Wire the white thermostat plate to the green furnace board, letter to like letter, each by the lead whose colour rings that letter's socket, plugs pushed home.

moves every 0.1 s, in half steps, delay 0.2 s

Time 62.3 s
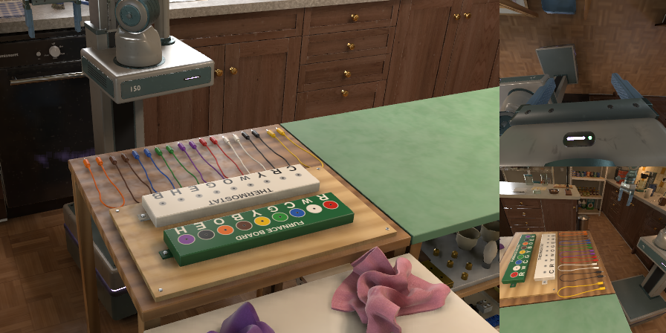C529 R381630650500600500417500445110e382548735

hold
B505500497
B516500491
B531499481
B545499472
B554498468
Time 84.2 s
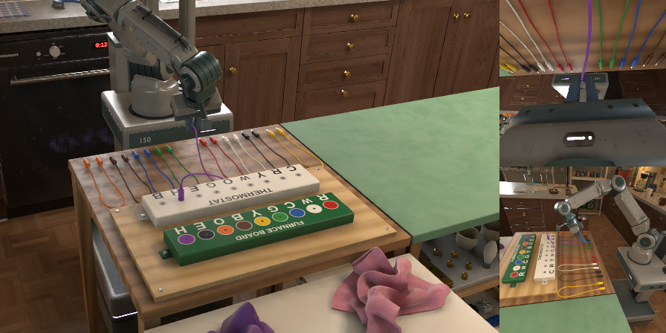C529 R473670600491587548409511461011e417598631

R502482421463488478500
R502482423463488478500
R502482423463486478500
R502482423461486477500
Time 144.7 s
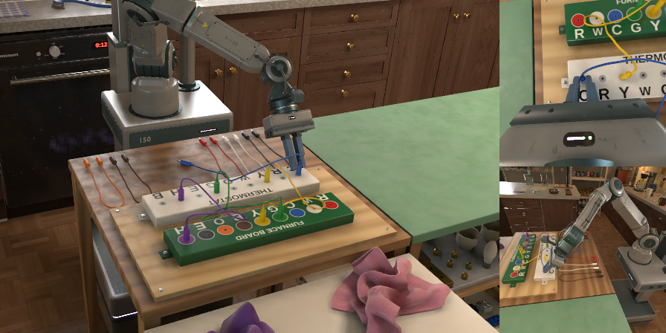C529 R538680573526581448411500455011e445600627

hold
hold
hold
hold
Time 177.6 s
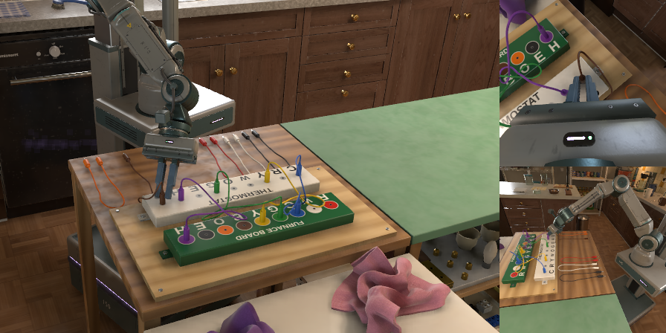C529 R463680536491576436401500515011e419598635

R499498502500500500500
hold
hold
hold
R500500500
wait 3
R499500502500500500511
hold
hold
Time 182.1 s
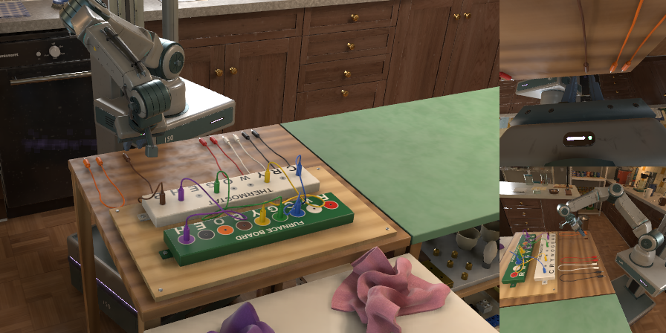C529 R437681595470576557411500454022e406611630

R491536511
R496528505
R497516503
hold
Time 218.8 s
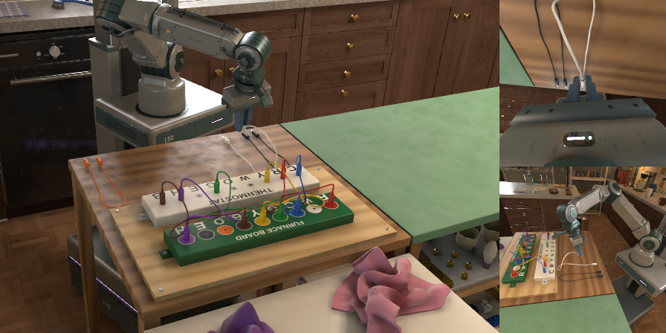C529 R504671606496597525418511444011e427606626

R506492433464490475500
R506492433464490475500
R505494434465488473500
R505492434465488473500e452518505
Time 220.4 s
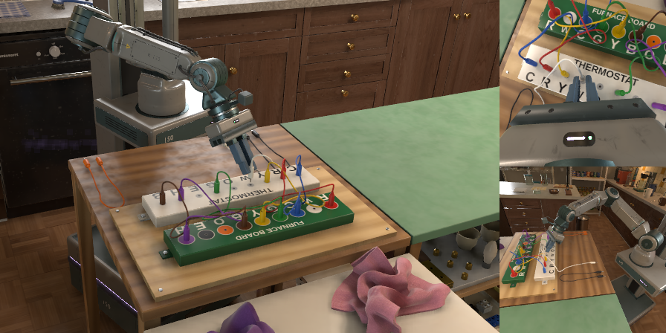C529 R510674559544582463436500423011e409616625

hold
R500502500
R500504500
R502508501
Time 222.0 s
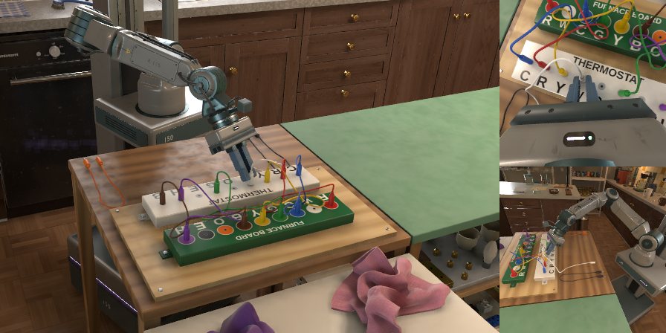C529 R510679559545581463436500423011e409618624

R498532499
R501502498503500503500
hold
hold
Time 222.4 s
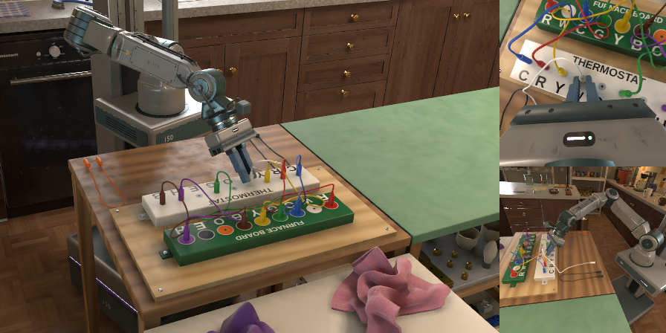C529 R510680559546580462436500423011e409618624

hold
hold
hold
R498498499
R498496499
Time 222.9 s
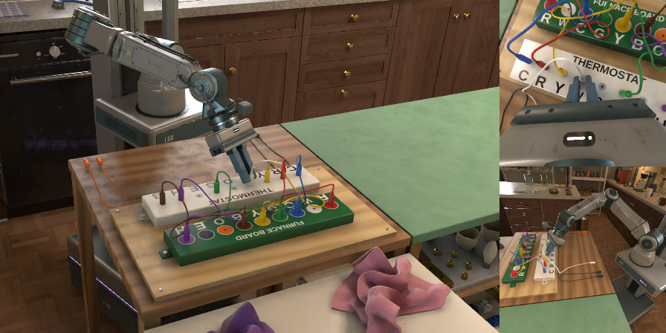C529 R510680559545582464436501423011e409618624

hold
R500494500499500502500
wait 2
R500498500500500500500
hold
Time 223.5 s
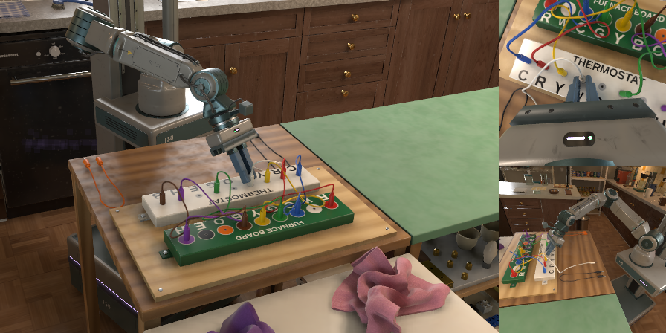C529 R510680559544582464436500423011e410618624

hold
hold
R500500500
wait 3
R500500500500500500511
hold
hold
R493488505
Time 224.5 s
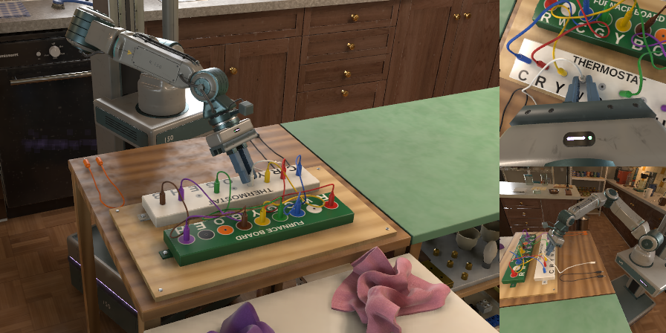C529 R510680559544582464436500423022e410618624

R484468513
R474450525503502503500
R469444534511504506500
R469450544520508514500
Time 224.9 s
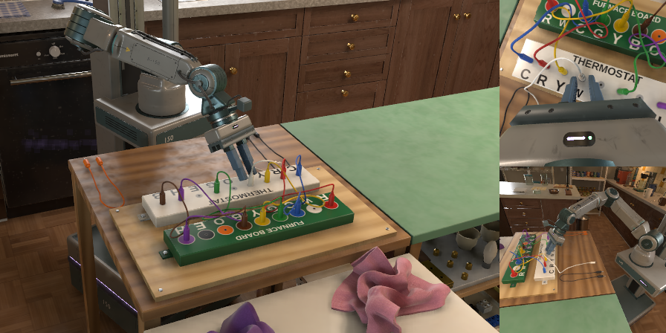C529 R508677560544582463436500423022e408616626

R471464554531512523500
R479482566535514527500
R484498573537516528500
R486512574537516528500
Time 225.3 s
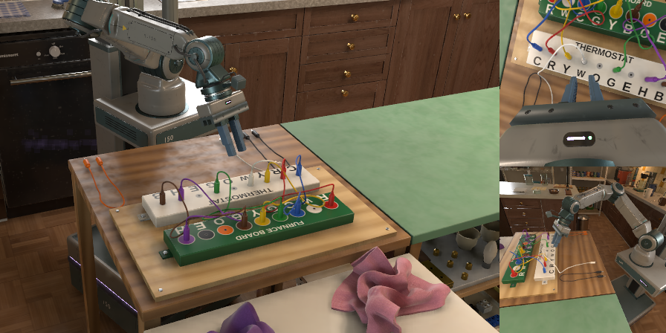C529 R501666571530592476430504428022e410606632

R490518575537514528500
R491522573537514528500e538500485
R491520573537516528500
R491522573537516528500
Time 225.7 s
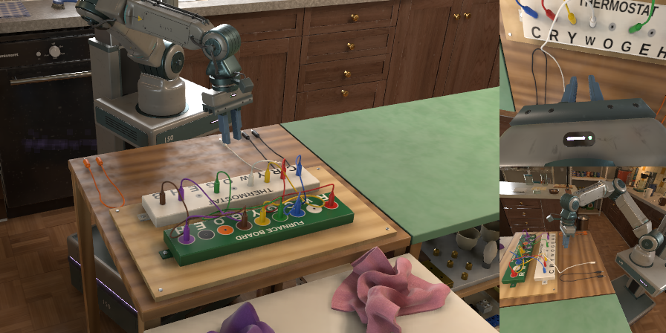C529 R498668585512599496422507437022e416603632

R491520573535514527500
R490520572535514527500
R489520569535514527500
R492520563531512523500
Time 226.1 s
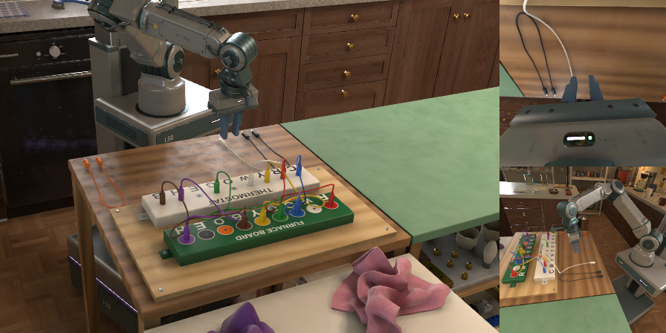C529 R496673600493597522415505448022e424604628

R494516555522508518500
R495510537512506510500
hold
hold
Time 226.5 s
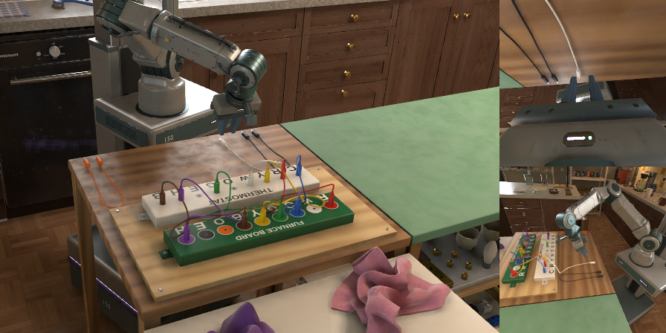C529 R494677615479587544410500457022e429607625

hold
hold
R498506512512498505500
R495514522525498510500
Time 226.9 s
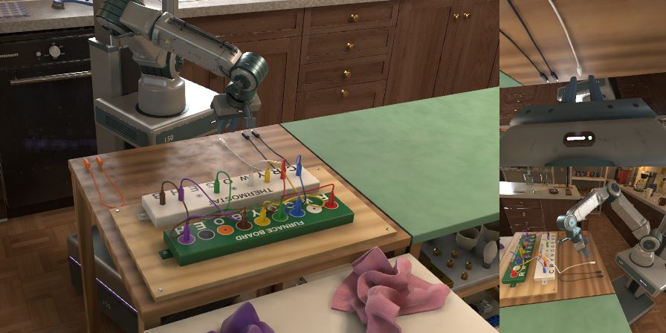C529 R494677616479587545409500458022e429607625

R496520523533500514500
R496520523531500516500
R496522523530500514500
R496526520528500513500
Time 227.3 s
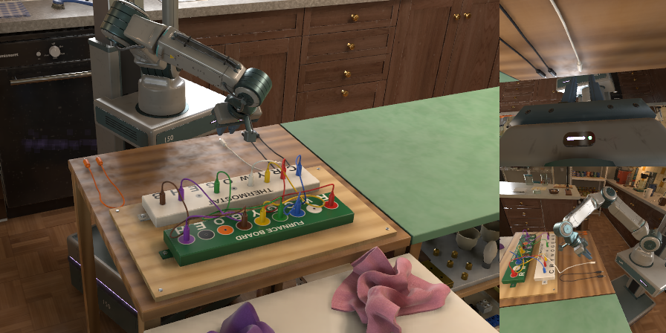C529 R493681621471573562409500458022e433615620

R494532516524500512500
R495534512516500508500
R498530509
R499522504503500500500
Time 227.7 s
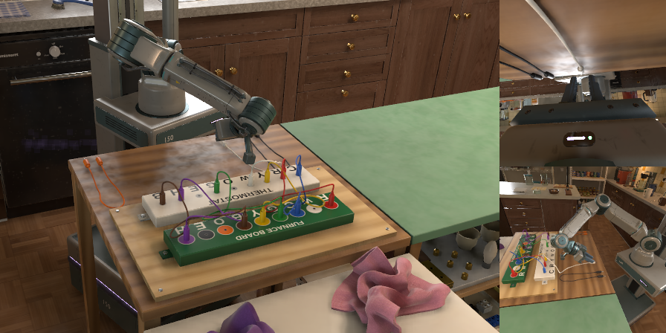C529 R492687624466559573409500458022e436622616

R499512502
R500504500500500500500
hold
hold
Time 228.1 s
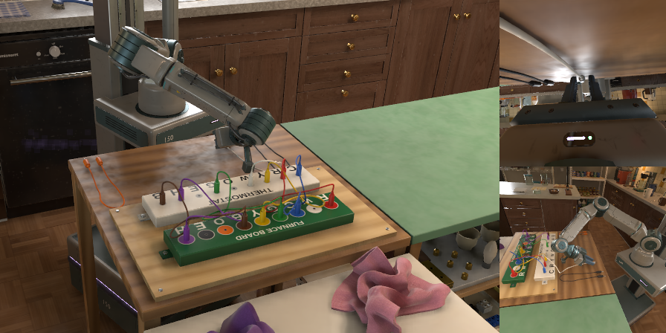C529 R492690625465557574409500458022e437626614

R500502500498500499478
hold
hold
hold
R503490500
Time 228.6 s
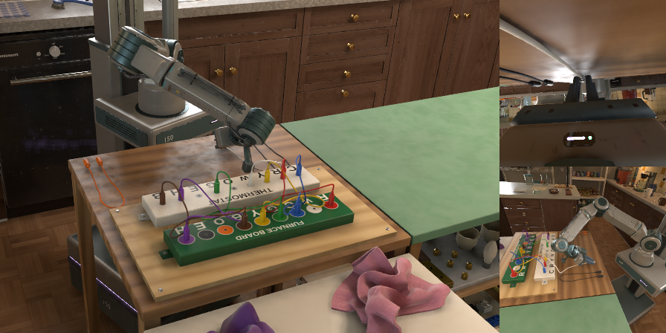C529 R492690625465557574409500458011e437626614

R501468498
R502444494494498495500
R504430483483494486500
R511430468475488477500
R515442450469486472500
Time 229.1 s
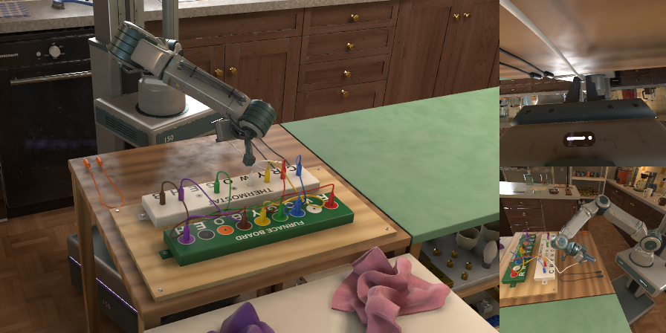C529 R492684624466559573410501457011e436622616

R518458437469488472500
R522468430469488472500
R524476427469486469500
R523478425467486470500
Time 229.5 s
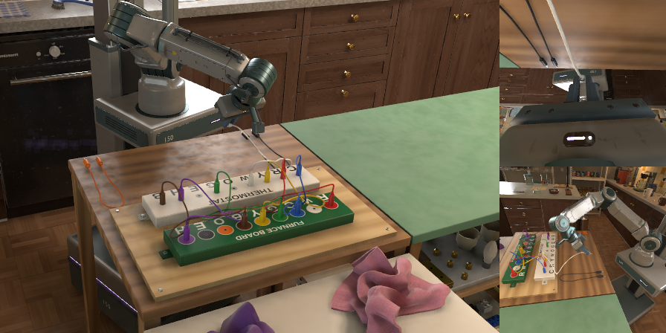C529 R496671612475581553416509447011e433611622

R523478425467488470500
R524480427467488470500
R523480425467486470500
R523478425467486470500
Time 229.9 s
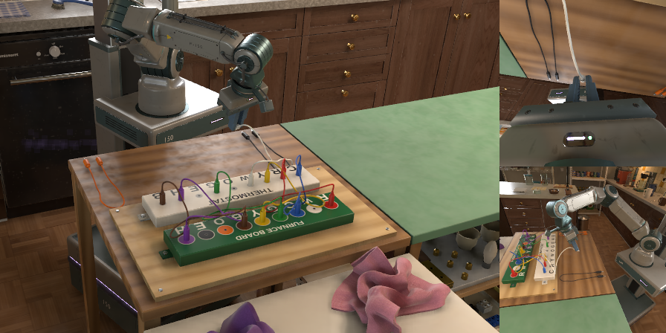C529 R501666596491595530424513436011e431609623

R524478424467486470500
R523480425467488470500
R524480427469488469500
R526480425469488469500
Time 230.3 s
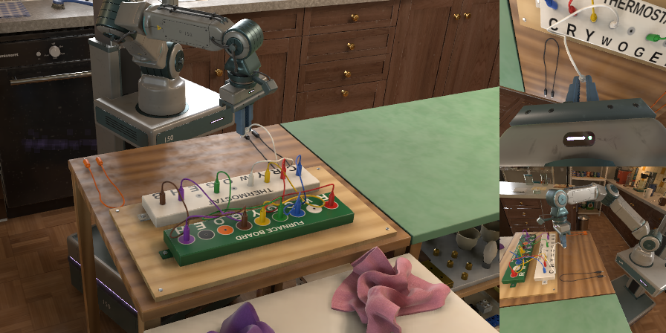C529 R506661582508599509433512427011e428609624

R530484426467486470500e478526489
R536488428467486470500e482532485
R543490432469488472500e488536483
R552496434470488473500e500536482
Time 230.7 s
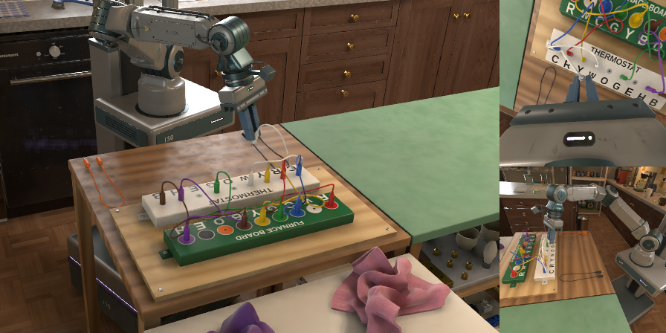C529 R513657564533593486445507417011e422615622

R567502431477490478500e533538473
R581504424e585538466
R592510420
R592516423
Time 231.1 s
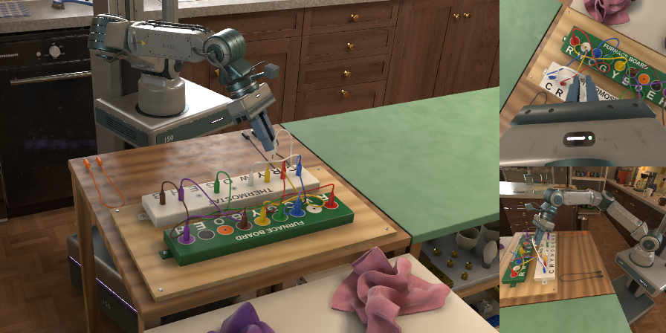C529 R523655551549583473452500412011e424621618

R578528434
R557554453
R534572474
R513572497
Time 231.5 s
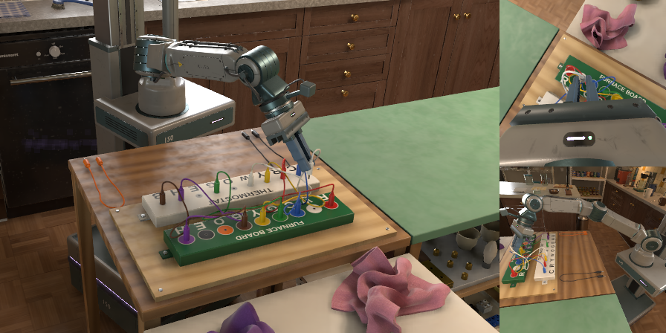C529 R543660533550582473453500412011e458632613

R497554519
R489532529
R491514526
R497504516
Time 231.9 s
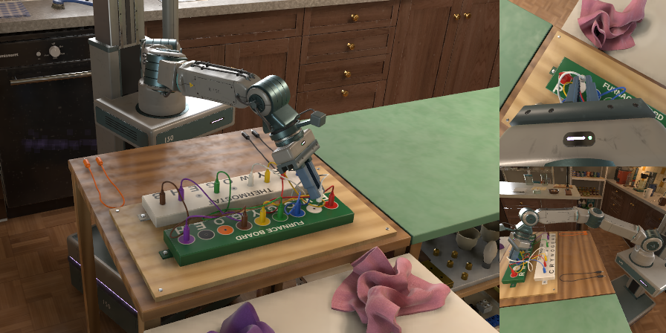C529 R545672532550582472452499412011e455636611

hold
hold
hold
hold
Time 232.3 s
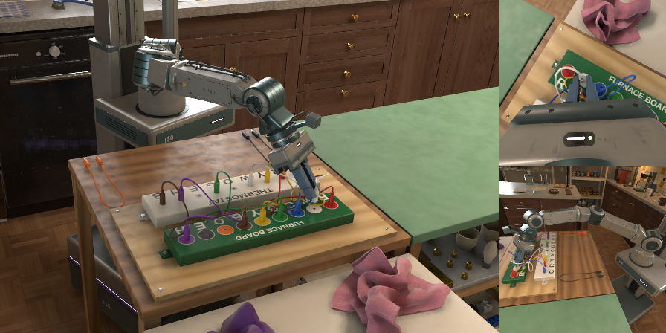C529 R544674536550582472452500412011e449636611

R500500500
R501504498
R501508498
R501510498
R500510500
R500512500
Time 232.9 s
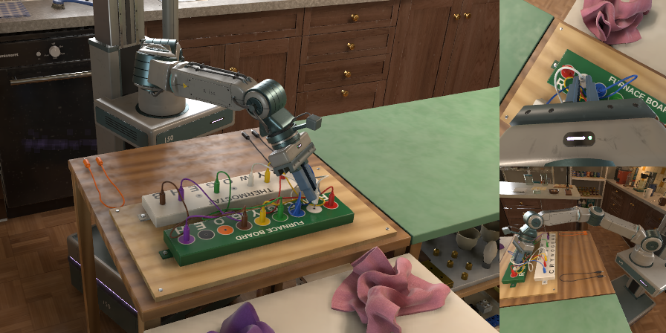C529 R544676536550582473452500412011e450636611

R500512500
R500514500
R500516500
R500518500
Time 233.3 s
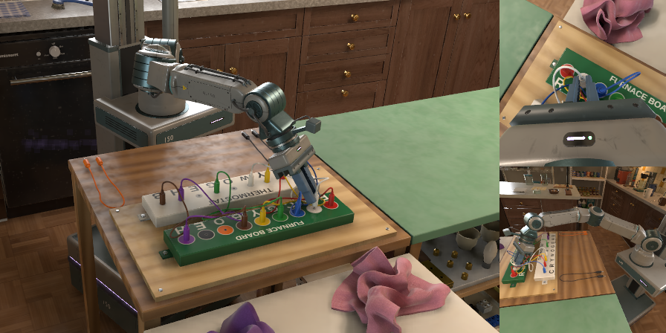C529 R544677536551582472452500412011e450637610

R500520500
R500522500
R500526500
R500528500e504498501
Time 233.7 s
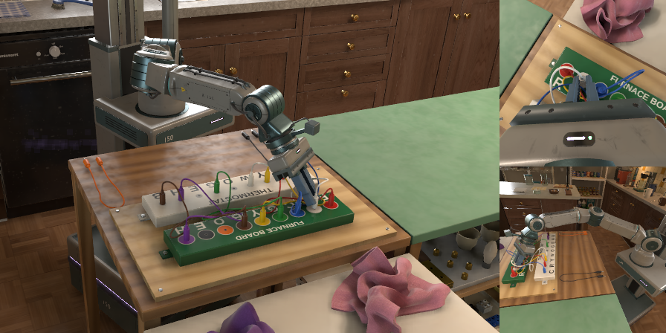C529 R544678536551581472452500412011e449637610

R501528498e505496504
R501532498
R503504497500500500500
R501504498503500503500
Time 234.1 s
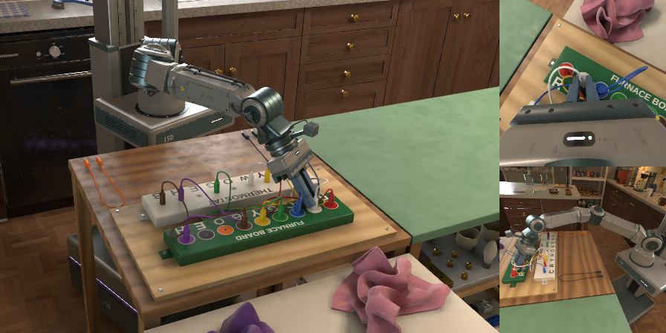C529 R544679536552581471452500412011e448636610

hold
hold
hold
hold
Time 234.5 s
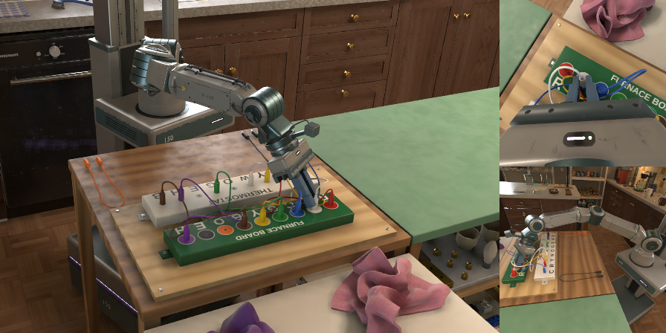C529 R544679536551581472452500412011e449636611

R500500500500500503500
R500496500
R500494500
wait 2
R500500500
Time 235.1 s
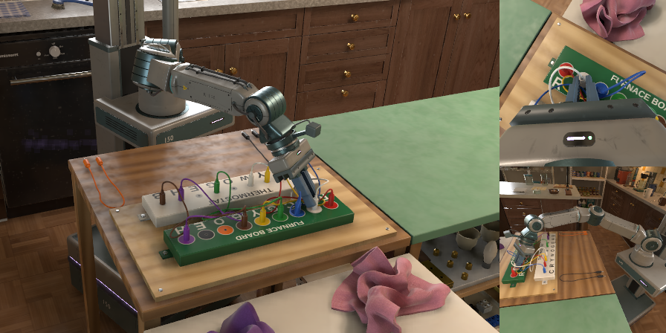C529 R544679536550582473452500412011e450636611

hold
hold
hold
R500500500500500500511
hold
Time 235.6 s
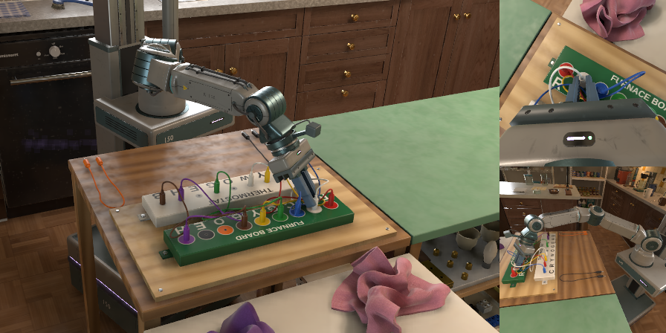C529 R544679536550582472452500412011e450636611

R499500502
hold
R496492502
R486474507
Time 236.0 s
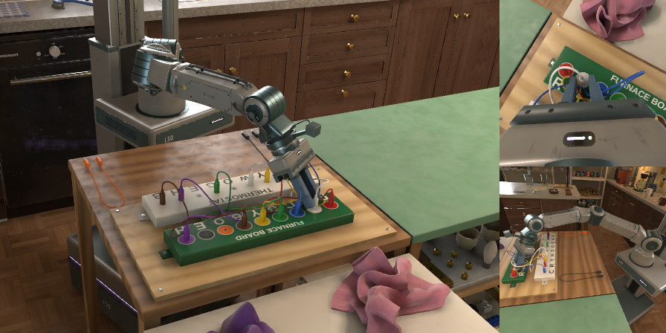C529 R544679536550582472452500412022e449636611

R473452517
R459436531
R453434547506504505500
R454444574518512515500
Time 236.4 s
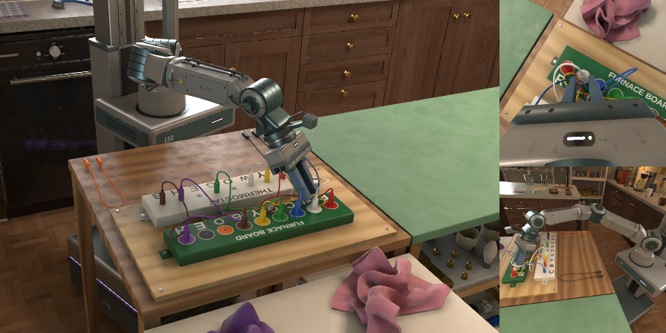C529 R540672539550582472452500412022e443629613

R461460597528518526500
R465476611533520530500
R468492614534522531500
R470504615536522532500
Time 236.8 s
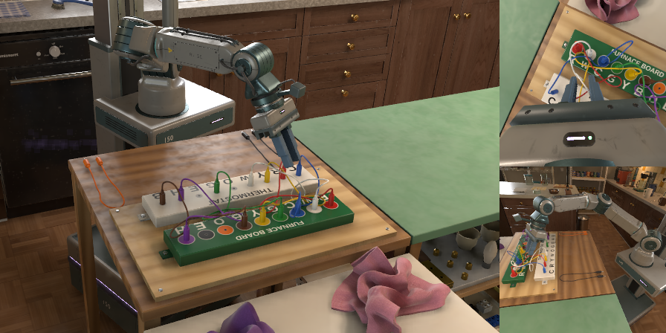C529 R531662553539589478445504417022e438618617

R473514618536520532500
R472522615534520531500
R471530614533522532500
R472534612534522534500
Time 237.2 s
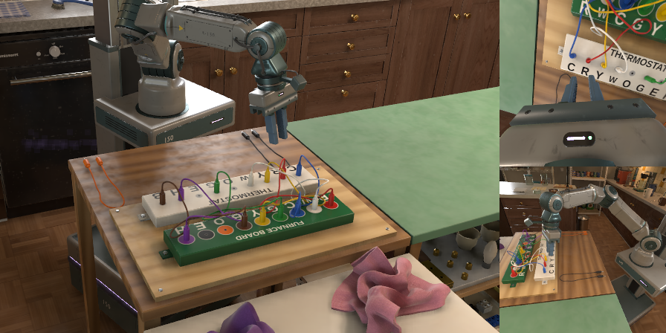C529 R525662577516599497431509428022e440609623

R474534613534520531500
R473534610534520531500
R473530605533520530500
R477528593530518527500
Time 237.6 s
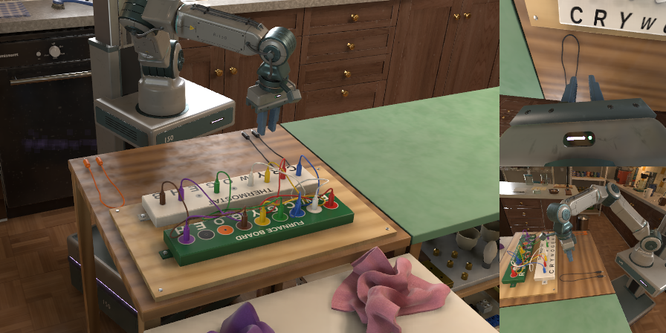C529 R517670604492597523417506444022e442606625

R481524580525514520500
R486520564515510513500
R490514544508506506500
R495506522
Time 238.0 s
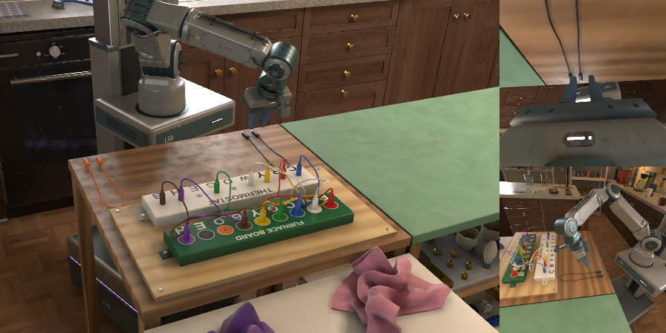C529 R513675622480589541411501455022e443606625

hold
hold
hold
hold
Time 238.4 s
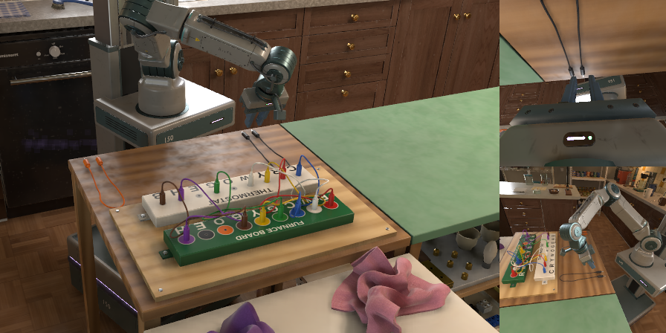C529 R511677627479587545410500457022e442606625

R495508512513500506500
R489514522525498513500
R488520524531498516500
R488520527531500516500
R488522524531500516500
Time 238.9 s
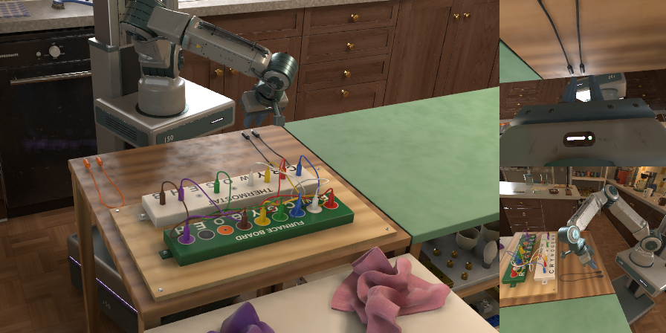C529 R510679630475581553410500457022e443609622

R491524521530498514500
R492530516522500511500
R494534513515500507500
R495532509507500504500
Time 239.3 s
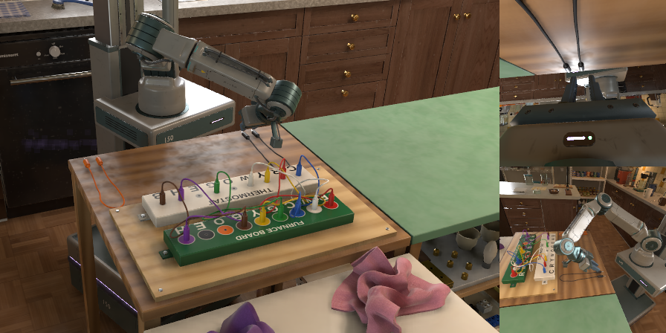C529 R508684635466564569410500456022e447620617

R497524503
R499514502
hold
hold
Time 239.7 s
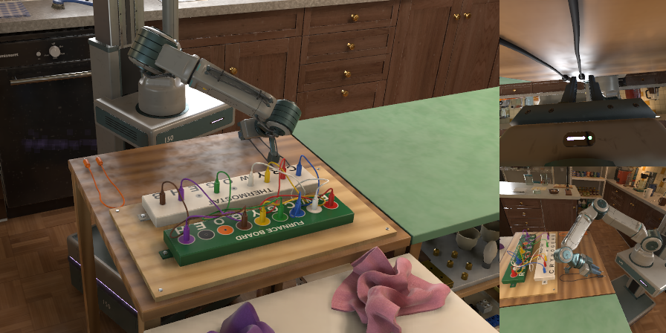C529 R507690637464557574410500456022e448626614

R500502500500500500478
hold
hold
hold
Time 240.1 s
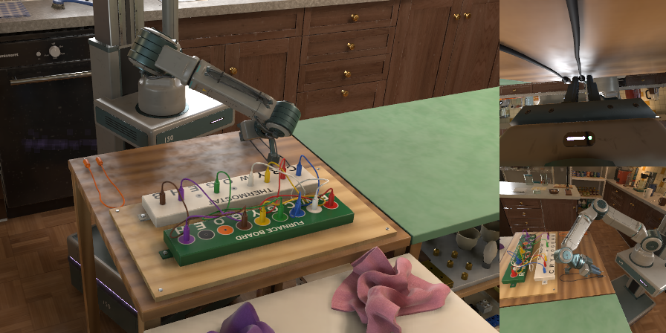C529 R507690637464557574410500456011e448626614

R500490500
R500468500
R496444492493500496500
R492430478479500491500
R488434459469500484500
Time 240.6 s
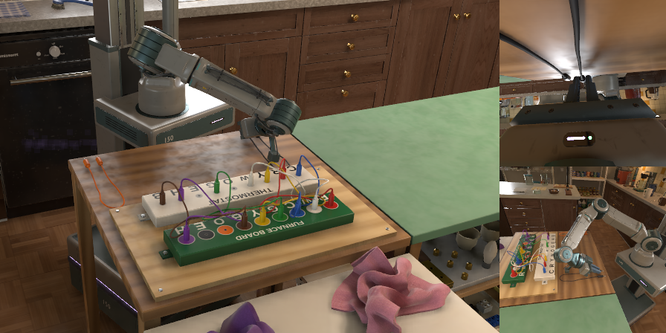C529 R507686637464558573410500456011e447622616

R482452441463500482500
R477472427461500481500
R475484420460500480500
R475490417458500481500
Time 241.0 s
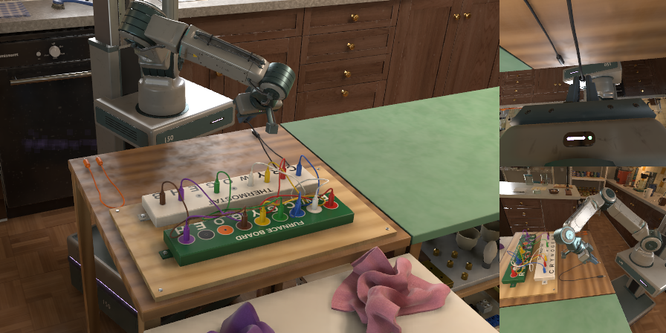C529 R504674626472577557410500456011e439608623

R474492416458500481500
R475494417458500481500
R475492417460500480500
R475492417460500480500
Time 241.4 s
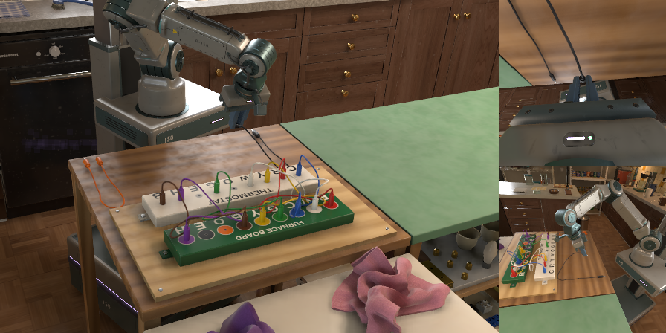C529 R499672610483592534410500456011e431603628

R472492417458500481500
R475492417458500481500e449488528
R475492417458500481500e448494525
R474494416458500481500
